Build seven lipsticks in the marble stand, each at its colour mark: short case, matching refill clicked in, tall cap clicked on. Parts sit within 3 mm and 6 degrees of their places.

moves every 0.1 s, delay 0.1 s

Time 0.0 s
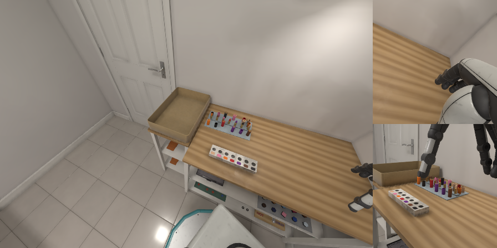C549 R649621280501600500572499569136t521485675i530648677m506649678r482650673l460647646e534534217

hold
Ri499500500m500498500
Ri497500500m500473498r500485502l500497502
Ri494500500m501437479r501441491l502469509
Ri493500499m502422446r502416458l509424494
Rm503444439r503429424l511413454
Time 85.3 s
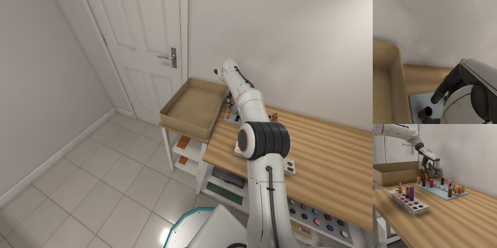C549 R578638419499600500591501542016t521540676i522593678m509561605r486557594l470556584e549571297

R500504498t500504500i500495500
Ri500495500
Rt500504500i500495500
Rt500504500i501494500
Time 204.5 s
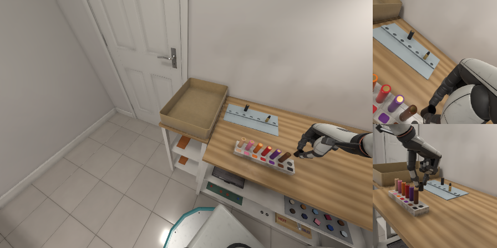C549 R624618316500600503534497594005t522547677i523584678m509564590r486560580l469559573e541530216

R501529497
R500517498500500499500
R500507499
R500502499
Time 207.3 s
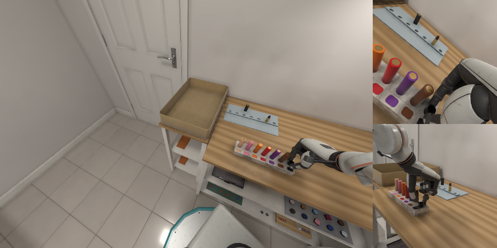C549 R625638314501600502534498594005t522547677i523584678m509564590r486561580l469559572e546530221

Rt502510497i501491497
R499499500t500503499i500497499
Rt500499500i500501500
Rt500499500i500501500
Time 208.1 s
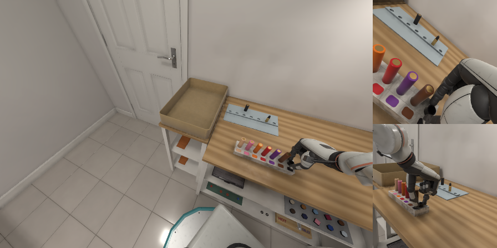C549 R625638314501600502534498594010t522544677i523587678m509563590r486561580l469559572e546530221

Rm500499506r500497508l500498504
R500497500i499506500m500499510r500499506l501498508
R500491500r500500504l501498506
R500482501m500500507r500500503l500500504
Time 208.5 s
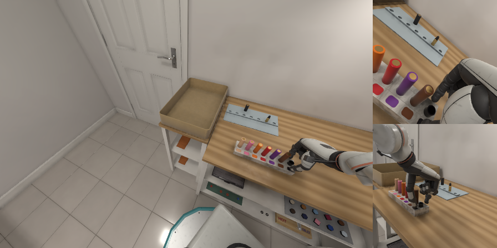C549 R625637314501600502534498594024t522535677i522598678m509562597r486557587l469557578e546530221

R500472504r500500503l500500503
R501468512m500500503r500500503
R501471522r500500503
R502479532r500500503l501499501
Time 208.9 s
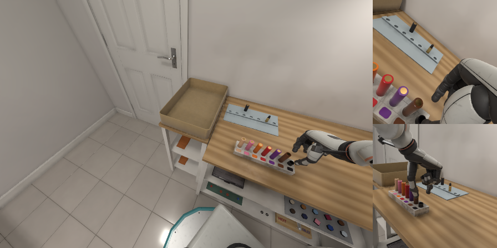C549 R625627317501600502534497594024t522534677i522598678m509561604r486557591l469556583e544530219

R502489540
R503496546500500500500
R503501548500500500500
R502503549
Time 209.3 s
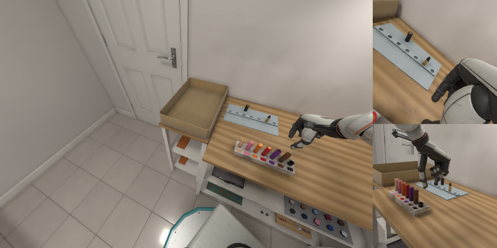C549 R626621336500600501534499594024t522534677i522598678m509561605r486557593l470555584e552530226

R502503550
R502503549
R502503550501500500500
R502503550
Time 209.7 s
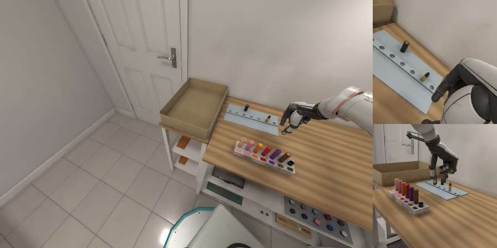C549 R627623357500600500534500594024t522534677i522598678m509561605r486557593l470555584e562532241

R503503550
R502503546
R502502540
R501501530
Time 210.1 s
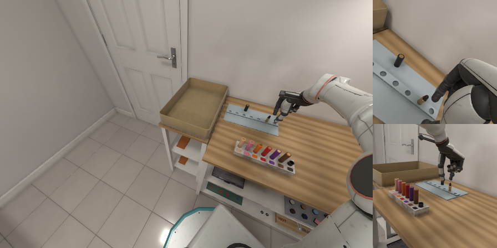C549 R628624378499600499534501594024t522534677i522598678m509561605r486557593l470555584e570539257

R501502519
R501502509
hold
hold
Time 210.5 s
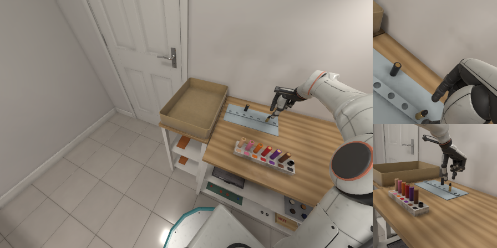C549 R628626386500600500534500594024t522534677i522598678m509561605r486557593l470555584e572544264

R500499498
R500499499500500500500
R500499499
hold
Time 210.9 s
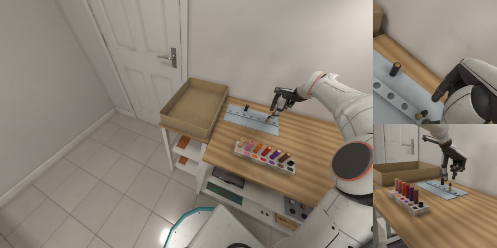C549 R628626386500600500534500594024t522534677i522598678m509561605r486557593l470555584e572543264

hold
hold
R500498498
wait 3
R500505499t500505500i500494500
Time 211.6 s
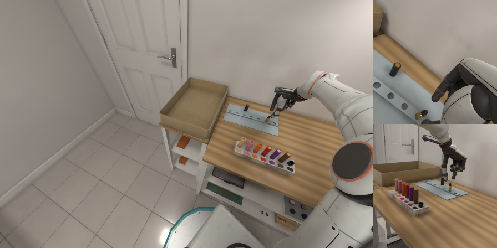C549 R628625386500600500534500594024t522534677i522598678m509561605r486557593l470555584e572543264

R499512500
R499519500t500505500i500494500
R500521500t499504500i500494500
R500517499t499504500i500494500
